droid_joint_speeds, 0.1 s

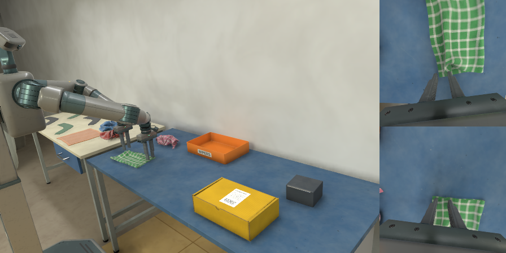R joints 66 27 -93 75 72 -72 -45, 658 -172 19, 0 0 -100, -99 -12 0, 32. L joints 80 16 -116 79 85 -60 -13, 631 76 37, 0 0 -100, -98 -18 0, 32. Torso joints 823. Base. Camera -236 -1673 751, 61 73 -31, 74 -66 -11

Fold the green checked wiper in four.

[0.09, 0.04, 0.04, 0.12, 0.06, -0.13, 0.03, 0.73, 0.07, 0.02, 0.00, 0.08, 0.03, -0.03, 0.03, 0.75, 0.000, 0.000, 0.000, 0.00]
